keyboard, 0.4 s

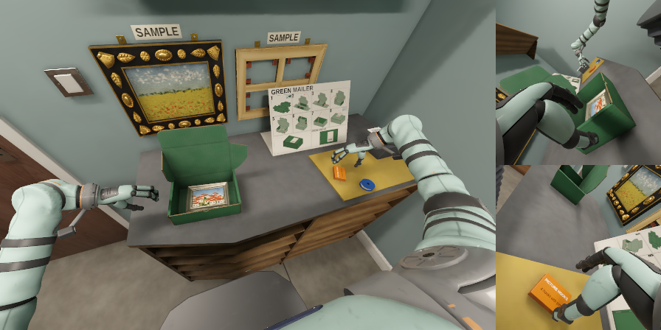R 407 482 458, 0 100 -1, -97 0 26, 72, tips 13 -2 104, 17 80 107, 3 84 105. L -293 452 251, 40 90 18, -82 44 -36, 44, tips 13 -11 105, 18 -67 105, 4 -68 105. Base. Head -18 44. Camera 566, 2 74 67, 100 -2 0

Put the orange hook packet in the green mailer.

R> d1 f39 s1 x4 thumb 0 2 1 index 0 1 0 middle 0 -3 0
